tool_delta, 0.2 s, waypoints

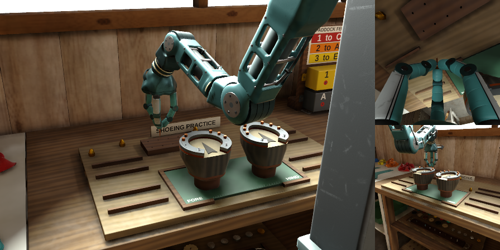R -76 406 1004, -1 100 1, 79 1 -61, 3, tips 0 -11 151, 8 5 152, -8 5 152. Base. Camera 1417, 0 38 92, 100 0 0

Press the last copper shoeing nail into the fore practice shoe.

R475547476499500492497t500511494i485492490m515492490 B500500500
